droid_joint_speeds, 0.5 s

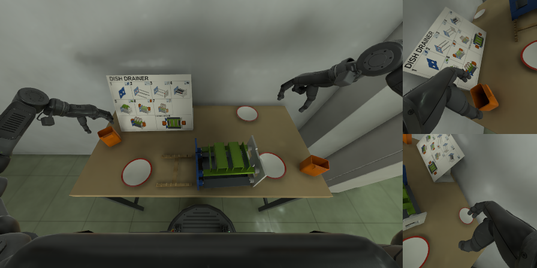R joints 92 74 -80 101 98 -63 -9, 478 -339 291, 0 1 -100, 82 58 1, 70, tips 15 4 124, 24 89 125, 6 89 125, -10 40 66, -22 39 60. L joints 46 63 -35 64 101 -75 -65, 491 483 134, 1 0 -100, -62 79 0, 87, tips 15 4 125, 23 -98 125, 6 -97 125, -10 -40 66, -22 -39 59. Torso joints 307. Base. Head 0 52. Camera 81 0 628, 59 0 -81, 0 -100 0

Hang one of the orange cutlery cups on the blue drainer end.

[0.00, 0.00, 0.00, 0.01, -0.01, 0.00, 0.03, 0.26, 0.000, 0.000, 0.000, 0.000, 0.000, 0.000, 0.000, 0.000, 0.000, 0.000, 0.000, 0.000, 0.000, 0.000, 0.000, -0.12, -0.09, 0.01, -0.11, -0.01, 0.12, -0.12, 0.10, 0.000, 0.000, 0.000, 0.000, 0.000, 0.000, 0.000, 0.000, 0.000, 0.000, 0.000, 0.000, 0.000, 0.000, 0.000, 0.000, 0.000, 0.000, 0.000, 0.00, 0.00]
